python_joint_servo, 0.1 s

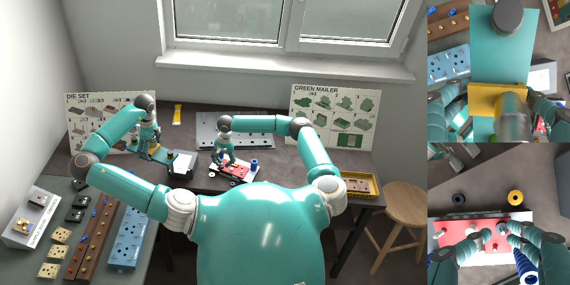R joints 111 31 -82 80 91 -81 17, 517 36 813, -1 2 -100, 56 83 1, 20, tips 0 -19 145, 12 19 146, -12 19 146. L joints 105 94 -61 110 -73 98 11, 455 334 989, 0 -1 -100, 84 -54 0, 65, tips 0 41 145, 12 -41 146, -12 -41 146. Torso joints 395. Base. Camera -543 214 1979, 71 -9 -69, -12 -99 1
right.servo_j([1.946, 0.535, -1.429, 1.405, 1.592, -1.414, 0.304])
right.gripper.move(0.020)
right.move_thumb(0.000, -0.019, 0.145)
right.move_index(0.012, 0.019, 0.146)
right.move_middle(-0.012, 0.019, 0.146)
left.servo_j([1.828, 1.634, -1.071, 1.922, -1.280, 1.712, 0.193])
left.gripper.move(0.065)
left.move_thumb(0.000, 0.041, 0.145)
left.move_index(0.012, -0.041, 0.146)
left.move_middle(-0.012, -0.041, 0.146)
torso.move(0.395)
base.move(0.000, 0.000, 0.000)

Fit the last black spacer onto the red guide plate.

right.servo_j([1.962, 0.602, -1.419, 1.546, 1.605, -1.428, 0.384])
right.gripper.move(0.028)
right.move_thumb(0.000, -0.022, 0.145)
right.move_index(0.012, 0.022, 0.146)
right.move_middle(-0.012, 0.022, 0.146)
left.servo_j([1.832, 1.632, -1.069, 1.920, -1.276, 1.720, 0.195])
left.gripper.move(0.050)
left.move_thumb(0.000, -0.006, 0.126)
left.move_index(0.012, -0.001, 0.135)
left.move_middle(-0.012, 0.000, 0.133)
torso.move(0.396)
